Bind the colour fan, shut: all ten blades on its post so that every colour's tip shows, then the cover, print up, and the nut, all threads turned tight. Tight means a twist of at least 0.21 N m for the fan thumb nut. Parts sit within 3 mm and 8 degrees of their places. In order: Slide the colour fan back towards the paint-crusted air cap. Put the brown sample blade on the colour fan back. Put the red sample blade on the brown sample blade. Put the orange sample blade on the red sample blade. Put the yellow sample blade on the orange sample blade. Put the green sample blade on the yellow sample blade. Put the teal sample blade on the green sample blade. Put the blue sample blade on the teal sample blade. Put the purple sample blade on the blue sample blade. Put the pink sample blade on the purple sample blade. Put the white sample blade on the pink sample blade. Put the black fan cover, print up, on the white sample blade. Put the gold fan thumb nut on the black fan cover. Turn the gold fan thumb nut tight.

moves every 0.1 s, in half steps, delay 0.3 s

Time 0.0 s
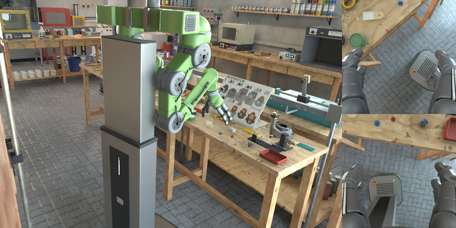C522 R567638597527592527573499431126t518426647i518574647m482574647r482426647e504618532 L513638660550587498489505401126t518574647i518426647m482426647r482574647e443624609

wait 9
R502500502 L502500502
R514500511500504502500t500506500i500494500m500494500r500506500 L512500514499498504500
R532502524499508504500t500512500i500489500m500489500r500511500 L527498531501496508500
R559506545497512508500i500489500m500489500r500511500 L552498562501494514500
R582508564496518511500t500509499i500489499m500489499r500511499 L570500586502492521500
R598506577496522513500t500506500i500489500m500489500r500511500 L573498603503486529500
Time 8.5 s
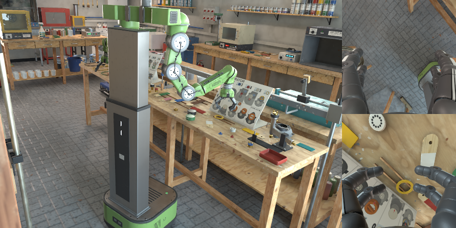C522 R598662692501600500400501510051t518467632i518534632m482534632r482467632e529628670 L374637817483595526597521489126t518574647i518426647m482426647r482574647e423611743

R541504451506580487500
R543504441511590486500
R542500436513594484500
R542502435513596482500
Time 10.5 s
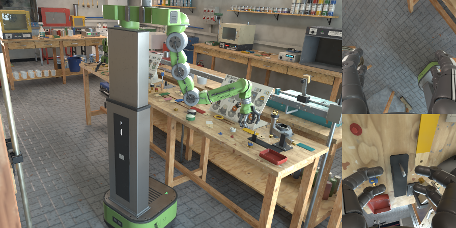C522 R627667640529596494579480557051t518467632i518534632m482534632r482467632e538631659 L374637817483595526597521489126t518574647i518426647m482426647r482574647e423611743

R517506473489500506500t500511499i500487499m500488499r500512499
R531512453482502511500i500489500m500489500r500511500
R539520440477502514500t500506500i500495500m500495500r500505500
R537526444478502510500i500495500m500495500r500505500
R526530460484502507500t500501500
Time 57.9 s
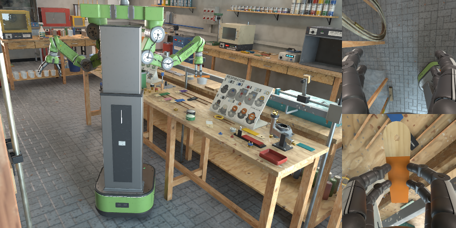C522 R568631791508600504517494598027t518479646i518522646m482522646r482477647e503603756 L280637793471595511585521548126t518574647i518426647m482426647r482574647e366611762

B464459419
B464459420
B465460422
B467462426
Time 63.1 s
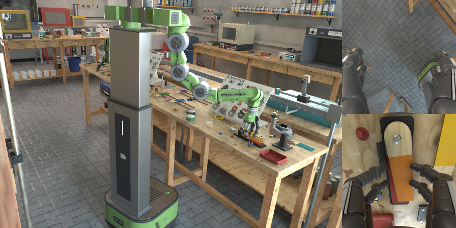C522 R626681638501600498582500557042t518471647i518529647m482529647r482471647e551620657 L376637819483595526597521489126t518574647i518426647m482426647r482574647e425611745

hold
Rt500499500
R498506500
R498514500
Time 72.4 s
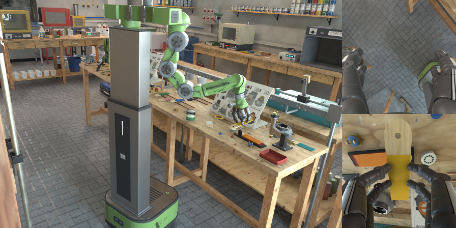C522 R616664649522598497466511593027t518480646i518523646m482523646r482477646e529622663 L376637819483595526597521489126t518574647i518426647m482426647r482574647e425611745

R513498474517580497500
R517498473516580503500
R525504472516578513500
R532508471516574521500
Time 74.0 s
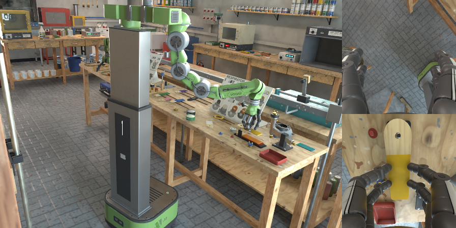C522 R626669637501600499582500557027t518480646i518523646m482523646r482477646e552618656 L376637819483595526597521489126t518574647i518426647m482426647r482574647e425611745

R498532500
R496542499
R498538500
R498526500
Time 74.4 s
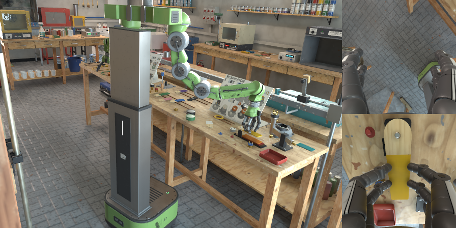C522 R627674637500600497582502557027t518480646i518523646m482523646r482477646e552619657 L376637819483595526597521489126t518574647i518426647m482426647r482574647e425611745

R498512500t500505498i500490497m500490497r500511496
Rt500496500i500500499m500499500r500501499
Rt500491501i500506501m500506501r500494500
Rt500490501i500508501m500508501r500493500
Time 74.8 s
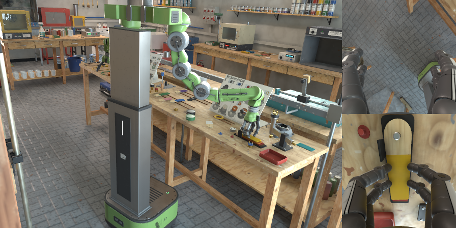C522 R627680637500600497582502557027t518480646i518523646m482523646r482477646e552620657 L376637819483595526597521489126t518574647i518426647m482426647r482574647e425611745

Rr500492500
Rt500497500i500504500m500504500r500496500
Ri500501500m500501500
hold
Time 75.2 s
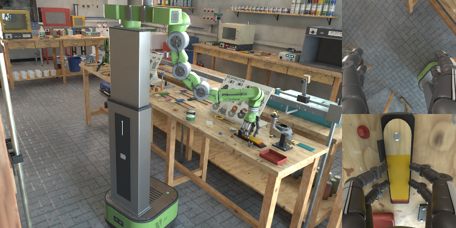C522 R627681637500600497582502557042t518471647i518529647m482529647r482471646e552620657 L376637819483595526597521489126t518574647i518426647m482426647r482574647e425611745

hold
R498482498 L505502505500510502500t500494500i500506500m500506500r500494500
R498458498 L516506511497522504500t500489500i500511500m500511500r500489500
R498424498 L535512523494542509500t500488500i500512500m500512500r500488500
R495398495501500496500 L551516534494562513500t500491500i500511500m500511500r500489500
R479388484497504481500 L565522542491578517500t500493500i500511500m500511500r500489500e510522510
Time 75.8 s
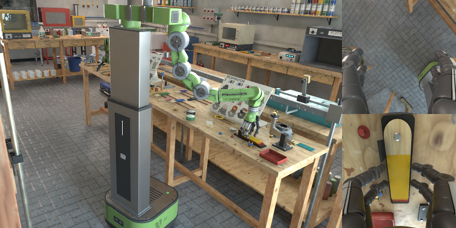C522 R627678637500600497582501557044t518470647i518530647m482530647r482470646e552620657 L378637820483595527596522484125t518571647i518429647m482429647r482571647e425611745

R459388470494510468500 L575524544491590519500t500495500i500511500m500511500r500489500e512524512
R446392462492512466500 L582526543492594519500t500495500i500511500m500511500r500489500e514522511
R448400462493512472500e440488505 L584526540492594519500t500494500i500511500m500511500r500489500e515522509
R461428471495510483500e460484505 L589526534494594521500t500493500i500511500m500511500r500489500e517520509
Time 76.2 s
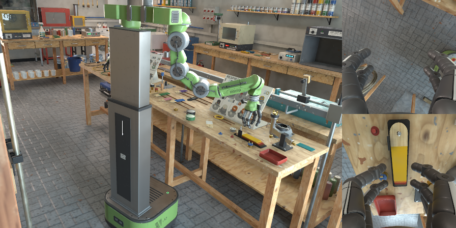C522 R624657634510599496583494555044t518470647i518530647m482530647r482470646e545619657 L390641827486595528574529440098t518558647i518444647m482444647r482556647e428615747

R475454481498506489500e475488502 L594526531494594521500t500492500i500511500m500511500r500489500
R488480490499504496500 L597526524496594522500t500491500i500512500m500512500r500488500
L598524522498596522500t500491500i500512500m500512500r500488500
L597526516498594520500t500491500i500511500m500511500r500489500
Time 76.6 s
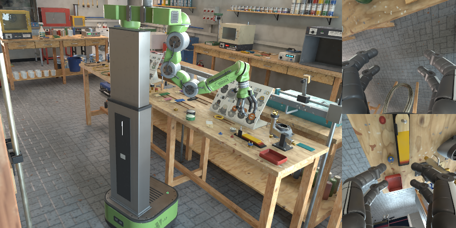C522 R615639628528595490585480549044t518470647i518530647m482530647r482470646e535617658 L408647836491595531514531406078t518551647i518456647m482456647r482543647e431619749

L597526512498594520500t500491500i500505500m500505500r500495500
L598524508500594522500t500488500i500504500m500504500r500496500
L599526504500594522500t500499499i500503499m500503499r500497499
L598526497502594521500t500493499i500514497m500514497r500487497
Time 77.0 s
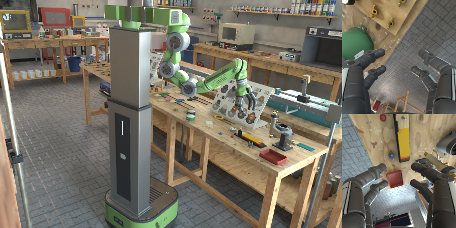C522 R615637627529595489585480548044t518470647i518530647m482530647r482470646e535617658 L430653840498595532445525420054t518540647i518469647m482469647r482531647e435622749

L599526492502594521500t500497500i500501500m500501500r500499500
L600524488504594521500
L599524483504594521500t500497500
L600526477504596521500
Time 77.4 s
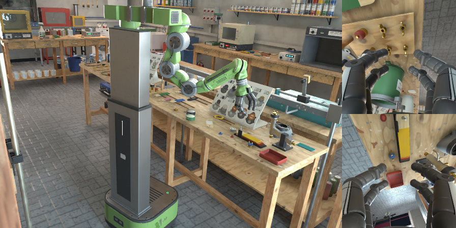C522 R615637627529595489585480548044t518470647i518530647m482530647r482470646e535617658 L452659841504595532404512475039t518533646i518477646m482477646r482523646e439625749

L596526475507594519500
L584524473507584518500r500501500
L569520476506570513500
L546520482503546509500
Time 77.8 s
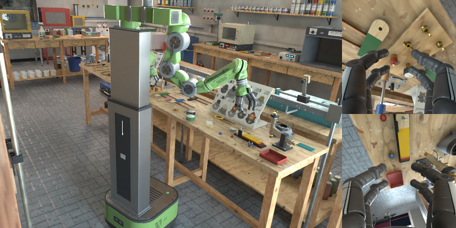C522 R615637627529595489585480548044t518470647i518530647m482530647r482470646e535617658 L474664837509595530410495544039t518528646i518473647m482473647r482527647e444626748

L520522489501522504500
L507514497
hold
hold
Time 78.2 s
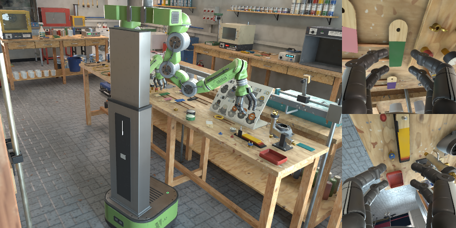C522 R615637627529595489585480548044t518470647i518530647m482530647r482470646e535617658 L487669833513595528438486577039t518528646i518473647m482473647r482528647e446627748

hold
hold
hold
hold
hold
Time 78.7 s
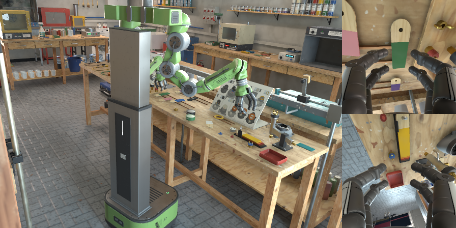C522 R615637627529595489585480548044t518470647i518530647m482530647r482470646e535617658 L488670833513595528439485578039t518528646i518473647m482473647r482528647e446628748

L501504506493500503500
L506512513485500505500
L511518520476500510500
L512524525471500515500
L512524525471500515500
L511526520473500513500
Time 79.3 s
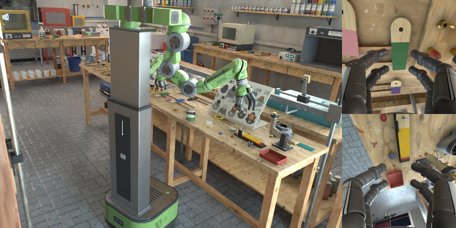C522 R615637627529595489585480548044t518470647i518530647m482530647r482470646e535617658 L489673835509598518440491579039t518528646i518473647m482473647r482528647e449625755

L506526513484500507500
L501528504
L498528500
L496522497
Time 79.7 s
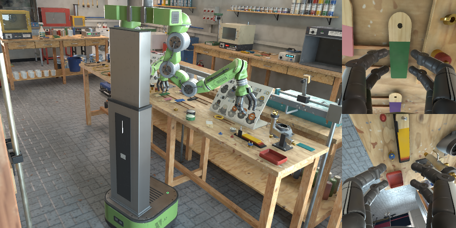C522 R615637627529595489585480548044t518470647i518530647m482530647r482470646e535617658 L491679839500600500440500580039t518528646i518473647m482473647r482528647e457617770

L498512500
hold
hold
Lt500498500i500502500m500503500r500497500
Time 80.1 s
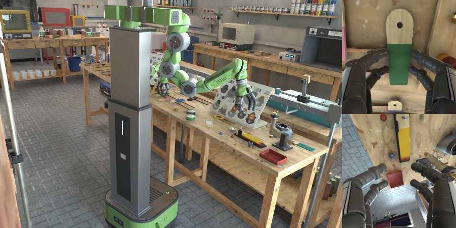C522 R614637627529595489585480548044t518470647i518530647m482530647r482470646e535617658 L491683839500600500440500580039t518528646i518473646m482473647r482528647e457618770

Lt500496500i500505500m500505500r500495500
Lt500496500r500499500
Lt500500501i500500501m500501499r500499499
Lt500496499i500506499m500508498r500492498
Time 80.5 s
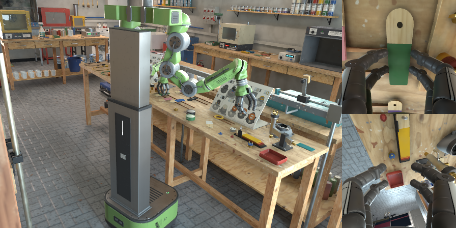C522 R615637627529595489585480548044t518470647i518530647m482530647r482470646e535617658 L491683839500600500440500580037t518526647i518473646m482474647r482527647e457618770

Lt500495498i500508498m500510497r500489497
Lt500493498i500509498r500490498
Li500508498m500509498r500492498
Lt500496499i500508498m500509498r500491498
Lt500497499i500509498m500510497r500489497
Lt500496499i500510497m500512497r500488497
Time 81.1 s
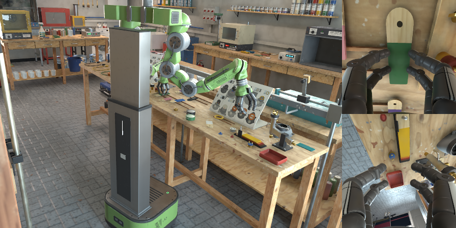C522 R615637627529595489585480548044t518470647i518530647m482530647r482470646e535617658 L492683839500600500440500580028t518521645i518477646m482477646r482524646e457618770

L496504497t500495499i500511497m500513497r500487497
L496492497t500494498i500513496m500514496r500485496
L498476498t500493498i500514496m500515495r500484495
L510448492507504497500m500515495
L526434480516512493500
L554444459529526485500
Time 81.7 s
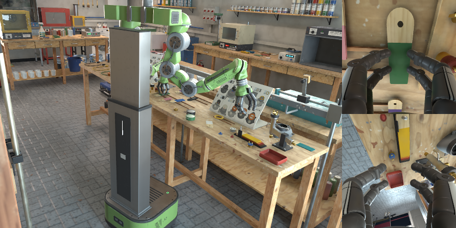C522 R615637627529595489585480548044t518470647i518530647m482530647r482470646e535617658 L491682839500600500440500580027t518521646i518478646m482478646r482524646e457618770

L584464440540540479500
Re500498500 L596478428534546482500e488544421
L597482424522548490500
R500498502 L594484421513548496500
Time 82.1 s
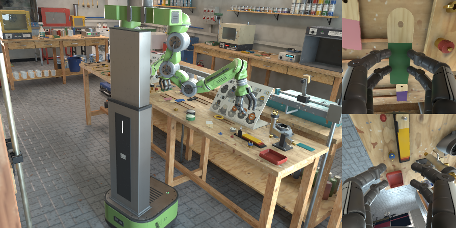C522 R615637627529595489585480548044t518470647i518530647m482530647r482470646e535617658 L500671834509598515451491587027t518521646i518478646m482478646r482524646e454623756

L590486417506548501500
L585484414501548504500
L580484409501546504500
L569484409501544504500
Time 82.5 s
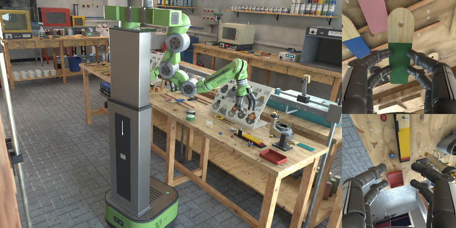C522 R615637627529595489585480548044t518470647i518530647m482530647r482470646e535617658 L521667818522594525482479596027t518521646i518478646m482478646r482524646e456626748

L555486419504538503500
L539490440502528498500
L523494463500518498500
L509496483500508498500
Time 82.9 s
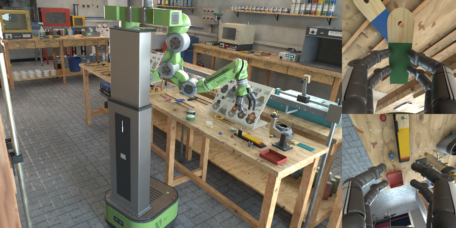C522 R615637627529595489585480548044t518470647i518530647m482530647r482470646e535617658 L538664799525595519515477596027t518521646i518478646m482478646r482524646e461625744

hold
hold
hold
hold
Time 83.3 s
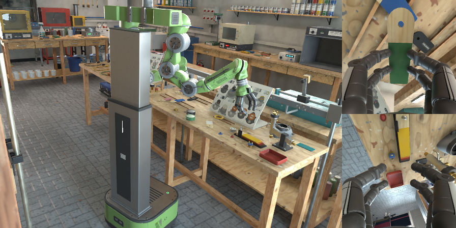C522 R615637627529595489585480548044t518470647i518530647m482530647r482470646e535617658 L543663792528594518525475594027t518521646i518478646m482478646r482524646e461625743

B499497501
B496491503
B493484505
B491478506
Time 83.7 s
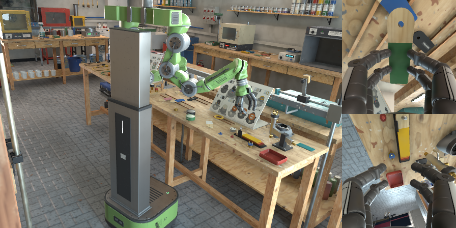C522 R615637627529595489585480548044t518470647i518530647m482530647r482470646e535617657 L543663792528594517525475594027t518521646i518478646m482478646r482524646e461625743

B489471508
L501498494 B486465510
B483460511
B482455513
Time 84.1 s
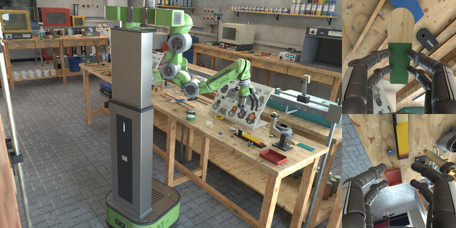C522 R620637622529595489584480550044t518470647i518530647m482530647r482470646e540617650 L545663785528594518523475594027t518521646i518478646m482478646r482524646e465625734

B480451514
B479447515
B477443516
B476440518
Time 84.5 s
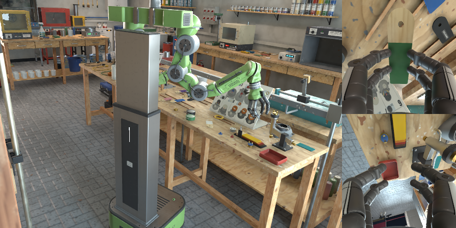C522 R632637610529595491582480553044t518470647i518530647m482530647r482470646e551617636 L551663770527594519520475595027t518521646i518478646m482478646r482524646e473625717

B475438518
B475437518
B475436518
B475436518
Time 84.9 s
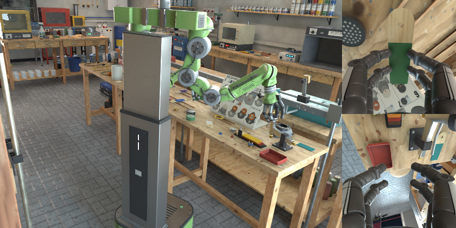C522 R649637595530595492580480557044t518470647i518530647m482530647r482470646e567617617 L560663751526594520515475596027t518521646i518478646m482478646r482524646e484625694

B475437518
B476439518
B477441517
B478443516
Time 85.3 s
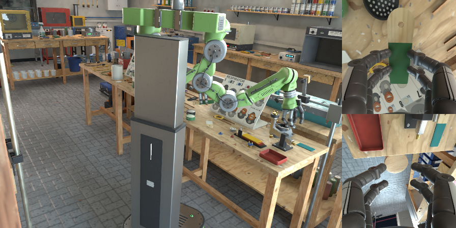C522 R669637580530595494576480561044t518470647i518530647m482530647r482470646e585617597 L571663731525594522510475596027t518521646i518478646m482478646r482524646e498625670

B479448515
B480452514
B482456513
B484461511
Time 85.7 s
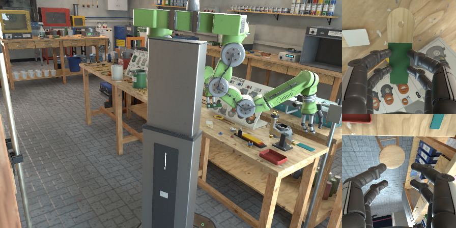C522 R687638567530595495573480565044t518470647i518530647m482530647r482470646e602617581 L581663714524594523505475597027t518521646i518478646m482478646r482524646e512625649

B487467509
B489473508
B492479506
B494486504
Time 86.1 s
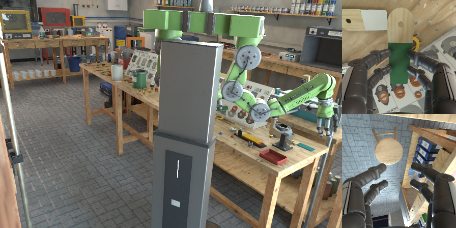C522 R699638559530595496571480567044t518470647i518530647m482530647r482470646e614617570 L589663702523594524502475597027t518521646i518478646m482478646r482524646e522625635

B497493502
hold
hold
hold
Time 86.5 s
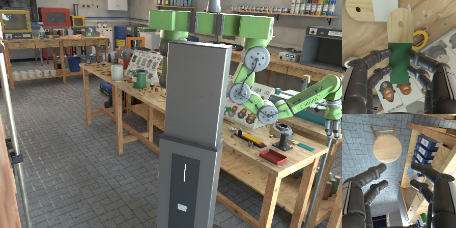C522 R704638556530595497570480568044t518470647i518530647m482530647r482470646e618617566 L593663697523594524500475597027t518521646i518478646m482478646r482524646e526625630

hold
hold
L508498489500504502500
L516500479500512502500
